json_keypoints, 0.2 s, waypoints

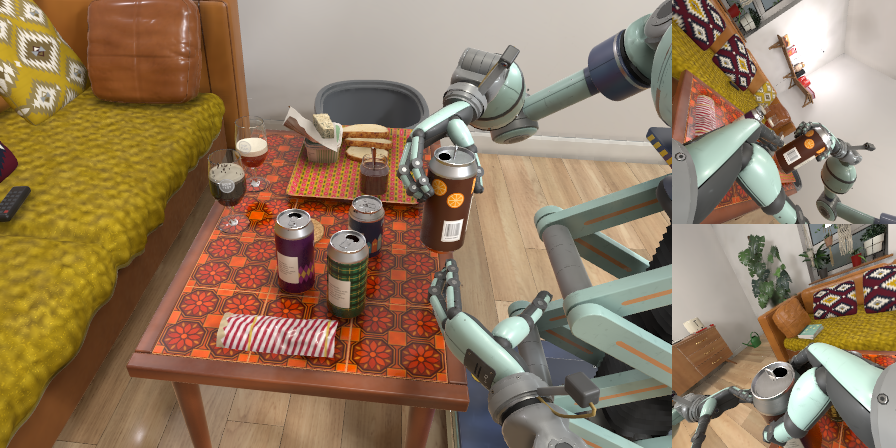R 419 26 263, -23 78 -58, 96 27 -1, 57, tips 15 4 125, 21 74 125, 4 78 125, -12 77 122. L 361 155 208, -34 -94 7, -94 34 1, 96, tips 15 12 123, 21 -104 125, 4 -106 126, -13 -107 122. Camera 508 632 641, 8 -80 -60, -99 -11 1
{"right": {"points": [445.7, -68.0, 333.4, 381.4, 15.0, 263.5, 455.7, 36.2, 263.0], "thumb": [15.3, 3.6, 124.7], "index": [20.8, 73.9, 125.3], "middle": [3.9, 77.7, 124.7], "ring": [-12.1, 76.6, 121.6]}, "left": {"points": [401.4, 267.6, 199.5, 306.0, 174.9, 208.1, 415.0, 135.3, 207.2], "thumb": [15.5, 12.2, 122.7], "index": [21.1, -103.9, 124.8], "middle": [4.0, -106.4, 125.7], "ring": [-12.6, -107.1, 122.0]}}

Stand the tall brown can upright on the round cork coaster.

{"right": {"points": [466.1, -95.6, 345.5, 418.1, -5.1, 275.6, 479.5, 5.7, 275.2], "thumb": [16.3, 16.5, 124.8], "index": [20.3, 65.2, 123.0], "middle": [4.1, 74.4, 124.0], "ring": [-12.7, 74.1, 120.8]}, "left": {"points": [401.4, 267.5, 199.5, 306.0, 174.8, 208.1, 415.0, 135.2, 207.2], "thumb": [15.4, 12.3, 122.7], "index": [21.1, -105.8, 124.7], "middle": [4.0, -105.7, 125.6], "ring": [-12.5, -107.1, 122.1]}}
